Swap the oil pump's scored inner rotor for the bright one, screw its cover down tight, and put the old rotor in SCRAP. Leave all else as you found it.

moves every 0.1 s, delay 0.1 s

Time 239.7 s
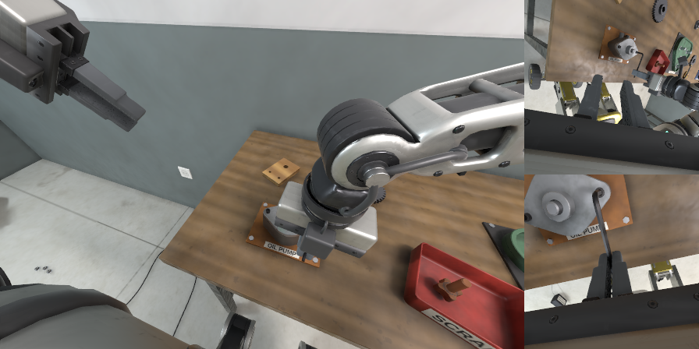C544 R517574285495600500592504460004e588499275 L454529313562578499576439477025e377530276 E519544

R497496501
R497494501
R498493501
R497494500
hold
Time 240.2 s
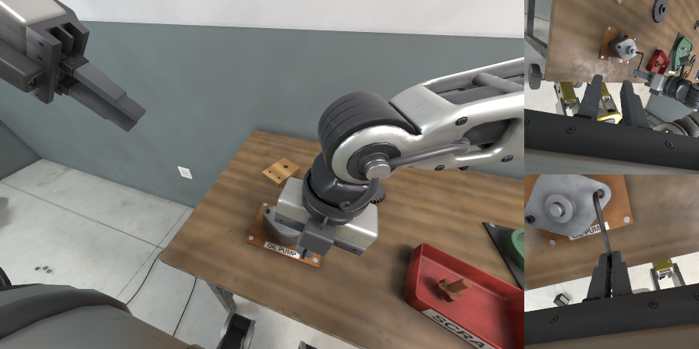C544 R517573285495600500591504459004e589498275 L454529313562578499576439477025e377530276 E519544

hold
R498499499501496501500
R499501498501494501500
R500504498501493501500
R500505498500493501500
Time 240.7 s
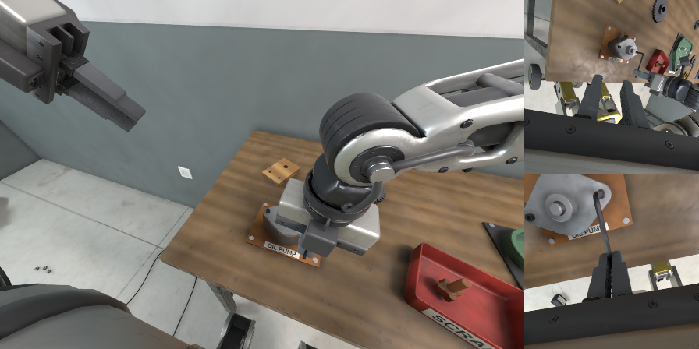C544 R518573285495600501593505464004e589499275 L454529313562578499576439477025e377530276 E519544

R500504499
hold
R498501501
R497500502500500501500
R496500502500501501500
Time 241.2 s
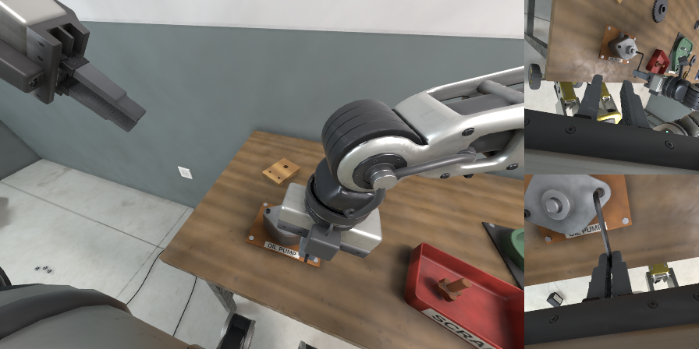C544 R518574284495600500593505464004e589499275 L454529313562578499576439477025e377530276 E519544

R496499502500502501500
R496497502
R497496501
R497494501
R498493501
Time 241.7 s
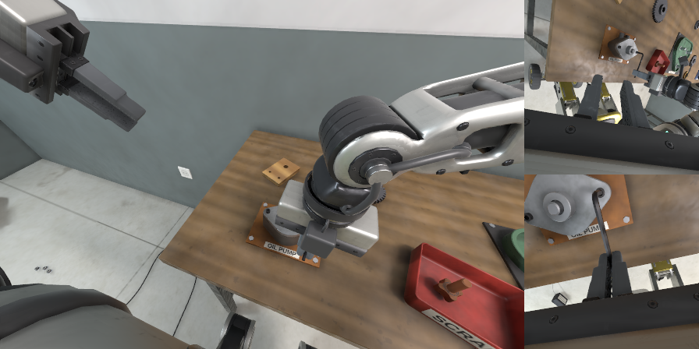C544 R517573285495600500592505461004e589499275 L454529313562578499576439477025e377530276 E519544

hold
hold
hold
R498499499501496500500
R500502498501493500500
R501505498501492501500
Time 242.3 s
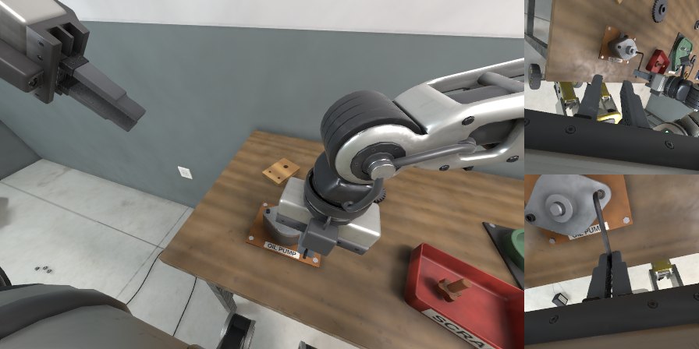C544 R518573285495600500593504463004e589499275 L454529313562578499576439477025e377530276 E519544

R501506498500492501500
hold
hold
R499502501499498501500
R498501501499500501500
